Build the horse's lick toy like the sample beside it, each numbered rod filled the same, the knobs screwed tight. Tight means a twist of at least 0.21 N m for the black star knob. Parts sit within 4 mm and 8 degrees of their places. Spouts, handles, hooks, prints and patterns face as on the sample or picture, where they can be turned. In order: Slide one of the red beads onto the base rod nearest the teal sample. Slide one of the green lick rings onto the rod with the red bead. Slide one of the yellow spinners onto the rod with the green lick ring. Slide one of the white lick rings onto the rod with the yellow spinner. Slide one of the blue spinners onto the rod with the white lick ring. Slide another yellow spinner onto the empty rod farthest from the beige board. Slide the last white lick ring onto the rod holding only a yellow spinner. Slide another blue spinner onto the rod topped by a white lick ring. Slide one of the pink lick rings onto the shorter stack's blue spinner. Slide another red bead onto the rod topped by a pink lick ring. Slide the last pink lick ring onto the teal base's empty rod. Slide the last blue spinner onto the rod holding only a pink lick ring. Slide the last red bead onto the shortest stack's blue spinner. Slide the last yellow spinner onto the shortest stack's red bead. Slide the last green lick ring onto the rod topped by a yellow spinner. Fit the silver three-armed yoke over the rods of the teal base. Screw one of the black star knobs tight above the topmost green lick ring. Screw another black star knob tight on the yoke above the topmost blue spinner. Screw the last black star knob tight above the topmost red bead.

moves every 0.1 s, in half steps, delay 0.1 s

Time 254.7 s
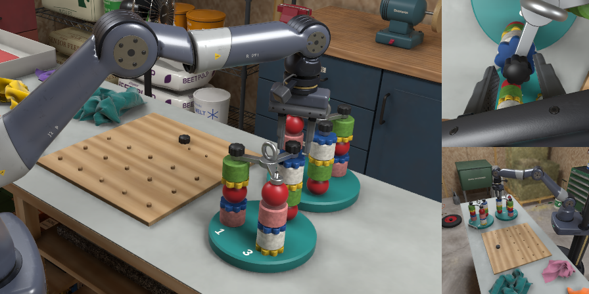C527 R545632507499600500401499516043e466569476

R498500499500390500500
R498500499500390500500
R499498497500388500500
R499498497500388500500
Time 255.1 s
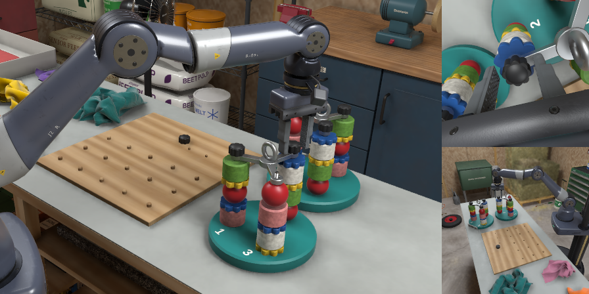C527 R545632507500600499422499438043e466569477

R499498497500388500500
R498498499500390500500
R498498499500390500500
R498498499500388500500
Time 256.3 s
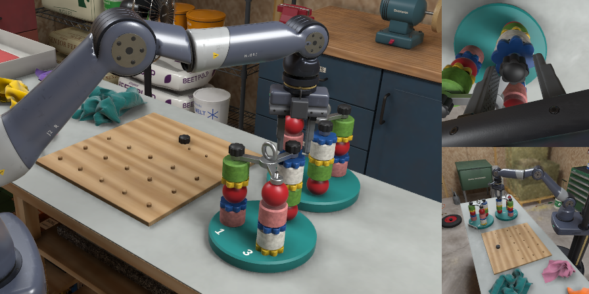C527 R545632507500600500600500505043e465568476

R499498497500390500500
R498498499500388500500
R498498499500388500500
R498500499500390500500
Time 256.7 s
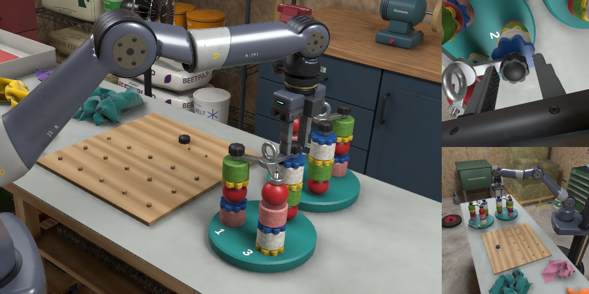C527 R545631507500600500563500577043e465569476

R497498497500390500500
R497498497500394500460
R498498499500432500460
R498498499500476500461
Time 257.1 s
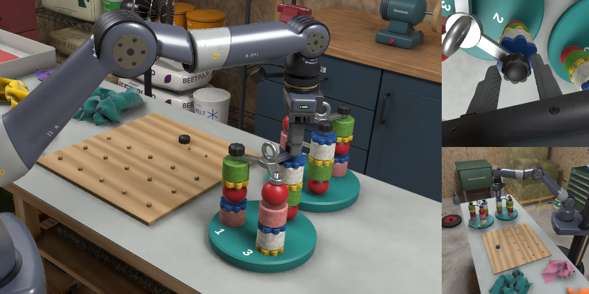C527 R545632507499600500491500600035e466569476

R500498496500500500500
R499498497500512500500
R499498497500548500500
R499498497500586500500
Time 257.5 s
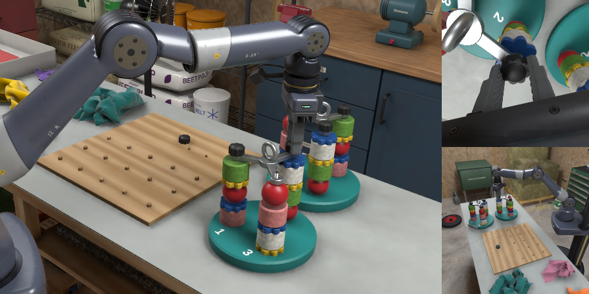C527 R545632507499600500494500600030e466569477

R499498497501606498500
R499498497501610498500
R499498497500612500500
R501498498500610500500
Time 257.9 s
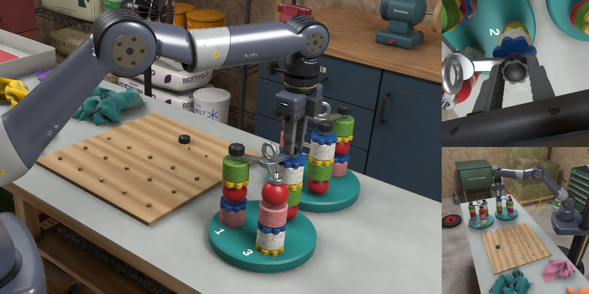C527 R544632507500600500567500575030e465569476

R501498498500610500500
R501498498500610500500
R501498498500610500500
R501498498500610500500
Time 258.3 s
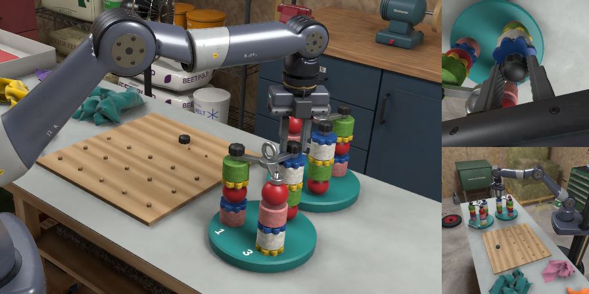C527 R544632507500600500600500501030e465568476

R501500498500610500500
R503500499500610500500
R503500499500610500500
R503500497500612500500
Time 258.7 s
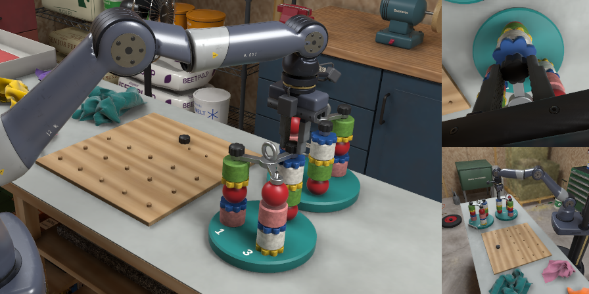C527 R544632507500600500569500427030e465568476

R503500497500612500500
R503500497501610498500
R503500497499610497500
R503500497498612499500
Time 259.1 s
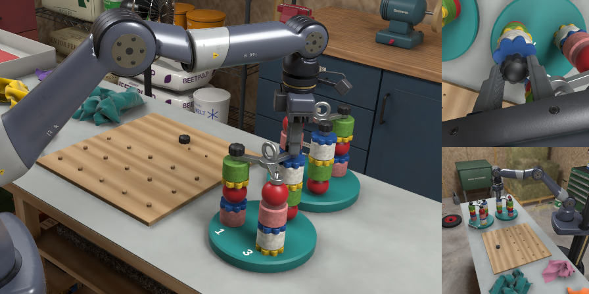C527 R544632507500600500492500400030e465569477

R503500497498610499500
R502500494499610497500
R502500494499610497500
R502500494498610499500
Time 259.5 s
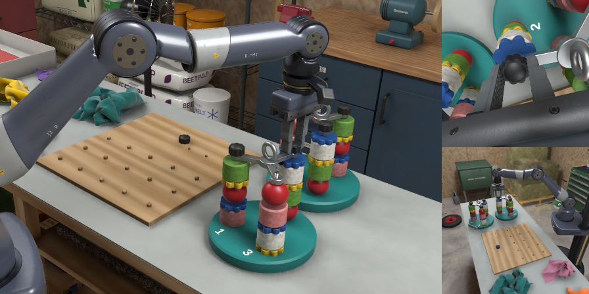C527 R544632507499600500421499439029e466569477

R502500494498612499500
R502500494498612499500
R502500494498610499500
R500500494498612499500
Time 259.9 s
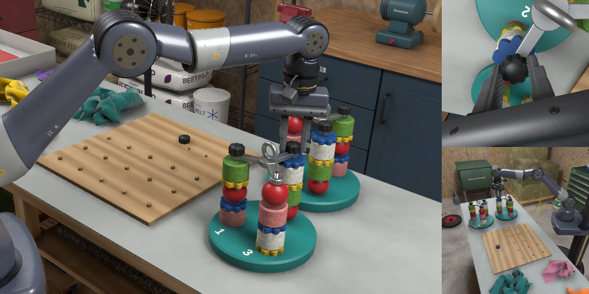C527 R544632507499600500401499517029e466569477

R500500496500610500500
R500500496500606500500
R500500496500568500500
R500500496499526502500
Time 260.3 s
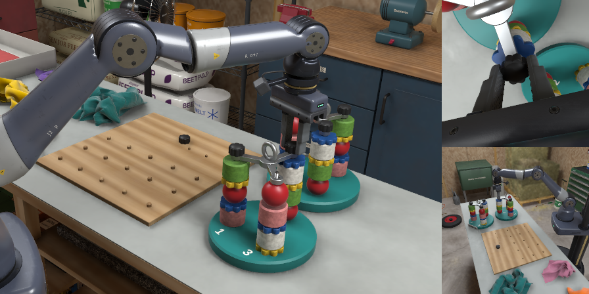C527 R544632507500600500442500581029e465569476

hold
R500498496500500500500
hold
hold
R499498497500500500500
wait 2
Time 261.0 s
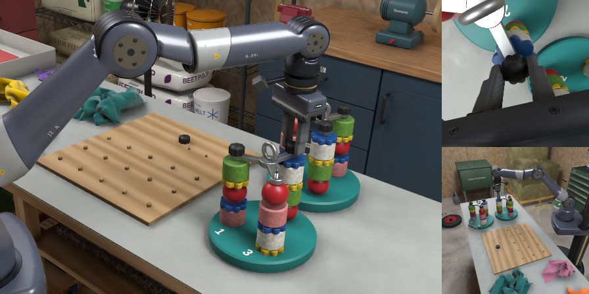C527 R544632507499600500447500585029e466569477

hold
R499498497500500500500
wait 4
R499498497500500500514
hold
hold
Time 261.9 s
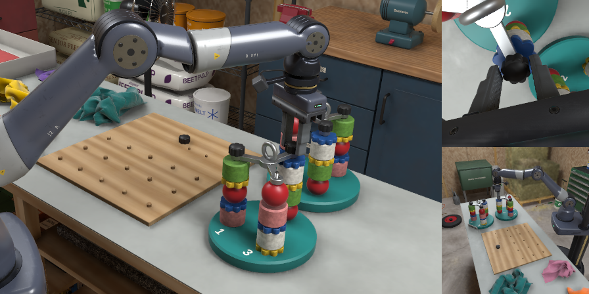C527 R545632507499600499447500585040e466569477

hold
R498500499500474500500
R499500497500430500500
R499498497500400500500
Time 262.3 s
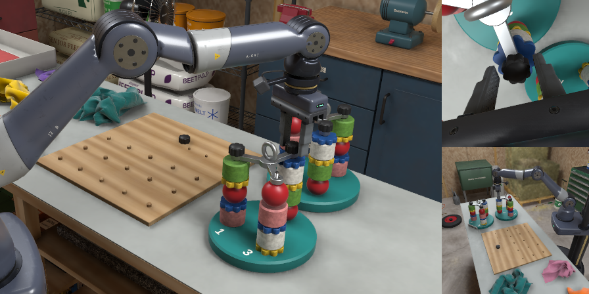C527 R545632507499600499435500576043e466569477

R499498497500390500500
R498498499502390501500
R498498499502390501500
R499498497500390500500
